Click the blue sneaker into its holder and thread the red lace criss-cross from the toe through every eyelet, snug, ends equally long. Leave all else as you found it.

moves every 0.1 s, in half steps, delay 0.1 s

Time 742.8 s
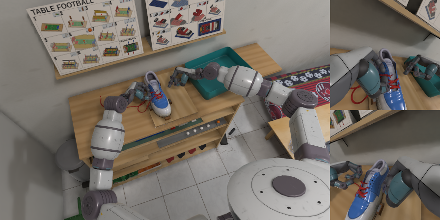C557 R506739447435565459447500584000t530555600i526560654m508554593e654701390 L476734430579557522533492406003t524459633i526424635m509446593e430740284

Rt499500515i497518504
Rt496482543i496537505
Rt492449551i496558500
Rt493434535i498547498
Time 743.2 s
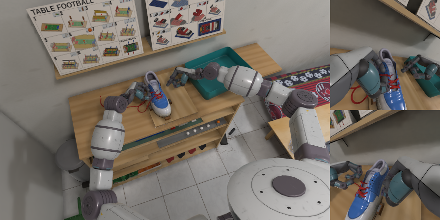C557 R506739447435565459447500584000t527549629i523585659m508554593e654701390 L476734430579557523533492406003t524459633i526424635m509446593e430740284

Ri500534494
hold
Rt500492498
hold
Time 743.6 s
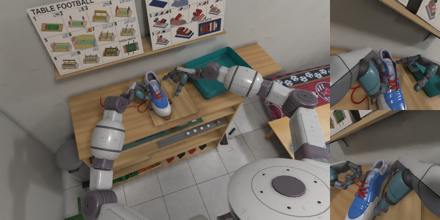C557 R506739447435565459447500584082t521489653i522628653m508554593e654701390 L476734430579557523533492406003t524459633i526424635m509446593e430740284

hold
R500494500503500497500t500506501i500497501
R500488500506502494500t500510501i500494502
R499482497507502492500t500511501i500491502
R499486497508502490500t500510500i500489501
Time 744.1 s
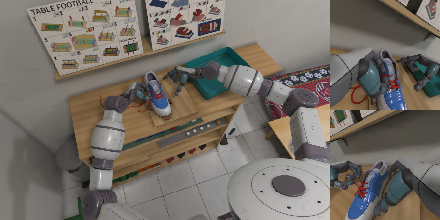C557 R506737447437567461447499585077t522493653i522627654m508554593e655699390 L476734430579557523533492406003t524459633i526424635m509446593e430740284

R499484497510502491500t500510500i500489500
R499486497510502491500t500511500i500491499
R498484499508502490500t500510499i500491499
R498484499508502490500t500510494i499490497
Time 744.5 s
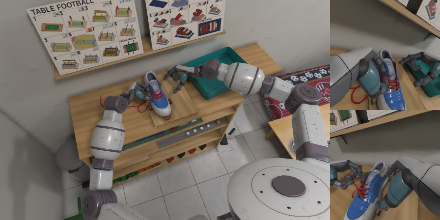C557 R506735447441573466448497585057t522505653i522612655m508554593e655693391 L476734430579557523533492406003t524459633i526424635m509446593e430740284

R499486497508502490500t501511487i500490492
R497486497510502491500t502510484i502490487e497472503
R495486496510504491500t502506488i503491484e494470504
R494488494508504490500t501506492i502491489e494470504
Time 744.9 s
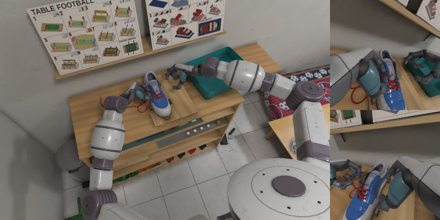C557 R506732447445579472449496586036t523520642i522598647m508554593e654688392 L476734430579557523533492406003t524459633i526424635m509446593e430740284

R493488491508502488500t501508496i502491494e490476505
R492488493510502489500t500510497i501490498e485476505
R489490490511502487500t500508499i501490500
R490492488511504487500i501490500
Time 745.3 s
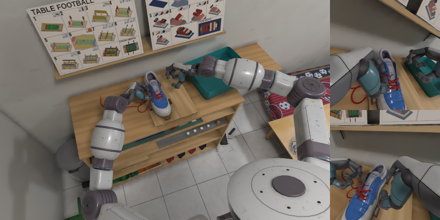C557 R505729446451584478451494587021t524529634i525586635m508554593e652683393 L476734430579557523533492406003t524459633i526424635m509446593e430739284

R488492487513504488500t500504500i501495500
R486492486513502488500t500507500i501495500
R484490486511502487500t500508500i500496500
R486492486511504487500t500497499i500498499
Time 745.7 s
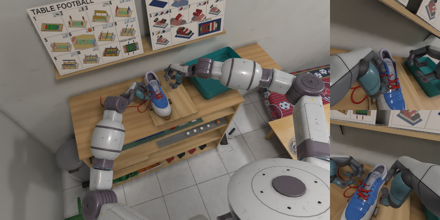C557 R503728444458590487452491587009t524536634i527577635m508554593e648679394 L476734430579557523533492406003t524459633i526424635m509446593e430739284

R486494486511504487500t500499498i500495498m500500498
R486492486513504488500t500498500i500499500m501500500
R486490486514502486500t500502501m500500501
R486492485512502485500t500504501e475474504
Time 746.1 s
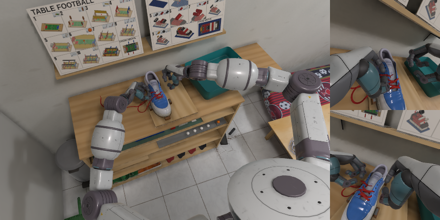C557 R500726441466594495454488588006t524537632i527573634m508554592e644675395 L476734430579557523533492406003t524459633i526424635m509446593e430739284

R486494486511504487500t500502500i500499500e471474504
R486494486511504487500t501505498i501496498m500500498
R487496489511504487500t500503500i500501500m501500500
R486496491511502487500t500503499i500499499m500500499
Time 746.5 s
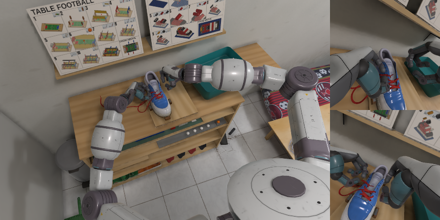C557 R498725439475597504454485588003t524540633i527573635m508554593e638671396 L476734430579557523533492406003t524459633i526424635m509446593e430740284

R492502493507502492500t499500501i499502501m500500501
R495506496
R497508501
R499510504
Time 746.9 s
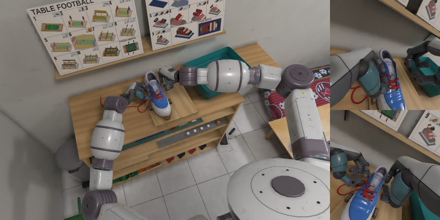C557 R496725437481598510455483587001t524543633i527573635m509554593e633669396 L476734430579557523533492406003t524459633i526424635m509446593e430740284

R499512504
R499512504
R499512504
R499512504
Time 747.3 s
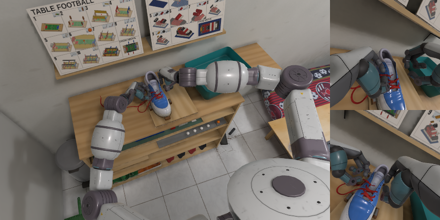C557 R495727438481598509455483587001t524542633i527574635m509554593e633670396 L476734430579557523533492406003t524459633i526424635m509446593e430740284

R499512504
R498510506
R499506504
hold
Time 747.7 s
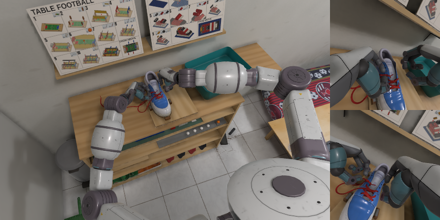C557 R495730439481598509455483587001t524542633i527574635m509554593e632672396 L476734430579557523533492406003t524459633i526424635m509446593e430740284

hold
L500510506
L500520513
L502522513
